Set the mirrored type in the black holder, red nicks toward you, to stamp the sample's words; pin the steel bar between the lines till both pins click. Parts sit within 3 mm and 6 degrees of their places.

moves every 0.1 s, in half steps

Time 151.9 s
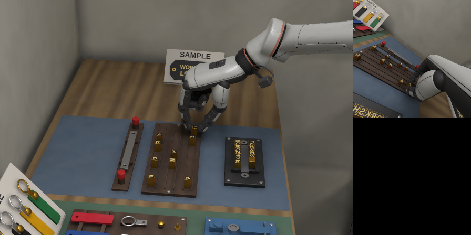C532 R516693554482598501402482512000t521550676i523580678m509562597r486557587l470557578e619607472

R534454462m500500496r499501496l500501497
R550468442499498498500
R558486433m500500496r499501496l500501497
R564498430
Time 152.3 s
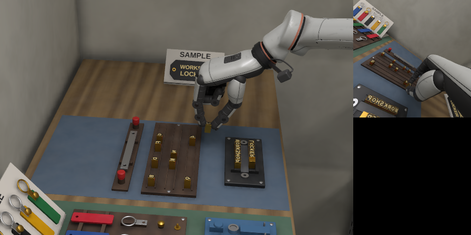C532 R526686543482598502402482511000t521550676i523580678m509562593r486558582l469558575e627604459

R567500428t502511497m500501497r500502498l500501498
R566502426498498497500
R564502427m500502498r500502499
R562506431
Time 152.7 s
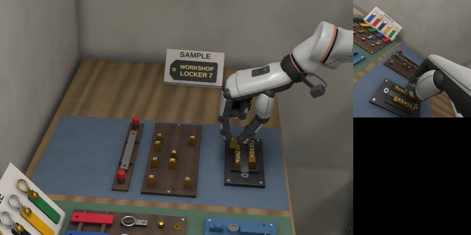C532 R538686529482598502402482511000t522550676i523580678m509563590r486559580l469559573e639604442

R559512437
R542524456
R520534482
R506530499498498497500
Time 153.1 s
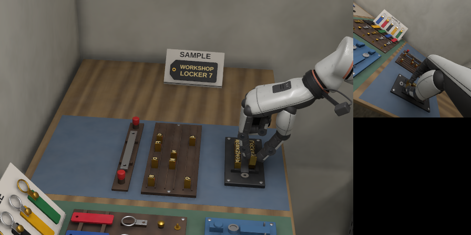C532 R549691519483598501402483510001t522550676i523580678m509565589r486560580l469559573e644606432

R503514501
R502502499499500498500
hold
hold
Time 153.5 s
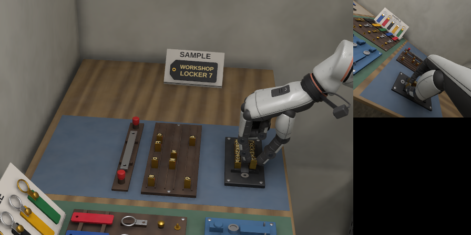C532 R549693519484599500402484510001t522550676i523580678m509565589r486560580l469559573e643605434

R498500501499502498500
R498502505499504498500
R500506504
R502508499
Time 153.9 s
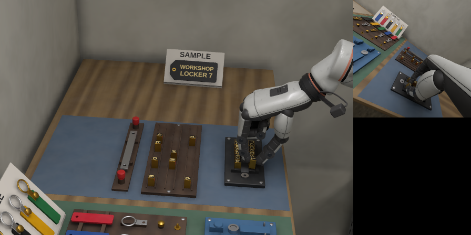C532 R549694520485599500402485512001t522550676i523580678m509565589r486560580l469559573e642605435

R503506498
R503504498
R501506497
R501510497
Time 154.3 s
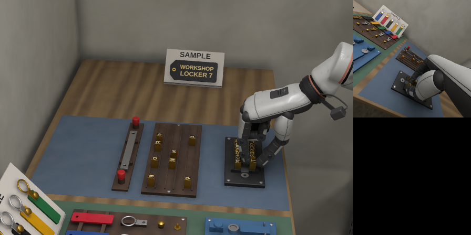C532 R549695520485599500402485512001t522550676i523580678m509565589r486560580l469559573e642605435

R501506497
hold
hold
Rt501508498i501492497
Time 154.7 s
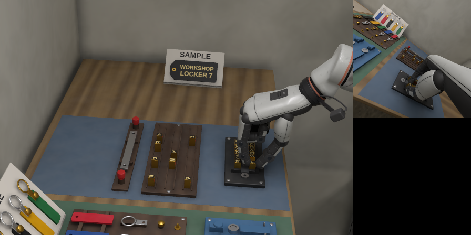C532 R549696520485599500402485512001t522550676i523580678m509565589r486560580l469559573e642605435

Rt500503499i500497499
Rt500499500i500501500
Rt500499500i500501500
Rt500498500i500502500
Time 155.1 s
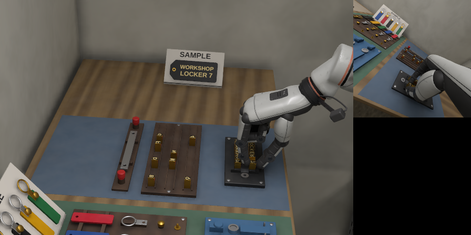C532 R549696520485599500402485512003t522549676i523582678m509565589r486560580l469559573e642605435

Rt500498500
hold
Ri499502500
R501498497t500501500
